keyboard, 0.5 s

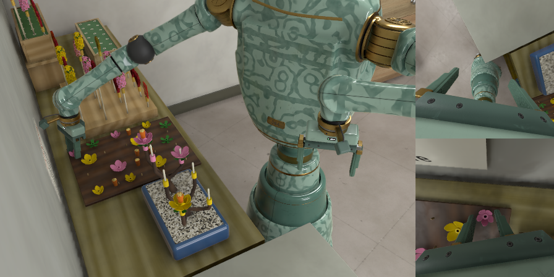R -524 919 1091, -12 98 -13, -69 1 72, 42. L 246 688 719, 0 100 0, -97 0 24, 110. Base. Camera 949, -4 63 78, 100 6 0

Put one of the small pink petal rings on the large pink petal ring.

R> x9
